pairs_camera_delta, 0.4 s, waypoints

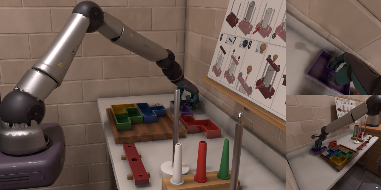R 178 48 1311, -7 94 35, 98 -1 22, 16, tips 15 31 124, 24 62 125, 6 62 125, -10 40 66, -22 39 60. Base. Camera 457, 0 -96 -29

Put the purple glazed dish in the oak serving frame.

position x=+0 y=+0 z=+0 grip=-9 thumb thumb_x=+0 thumb_y=+4 thumb_z=+0 index index_x=+0 index_y=-5 index_z=+0 middle middle_x=+0 middle_y=-4 middle_z=+0 ring ring_x=+0 ring_y=+0 ring_z=+0 little little_x=+0 little_y=+0 little_z=-1 | base forward=+0 left=+0 turn_left=+0.0
